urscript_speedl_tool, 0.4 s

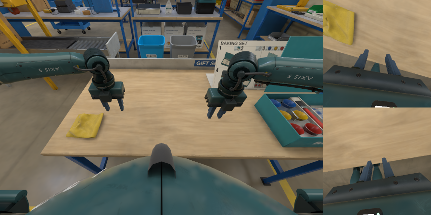R 208 375 289, -1 100 1, 100 1 2, 29. L -200 387 338, -3 100 -1, 100 3 7, 49. Base. Head 0 49. Camera 550, 0 75 66, 100 0 0

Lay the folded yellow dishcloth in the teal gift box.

speedl(in_tool([0.000, 0.000, 0.000, 0.00, 0.00, 0.00]), a=5) # right
rq_move(188) # right
speedl(in_tool([0.000, 0.000, 0.000, 0.00, 0.00, 0.00]), a=5) # left
rq_move(142) # left
set_base([-0.006, 0.127, 0.001])
set_head([0.00, 0.00])
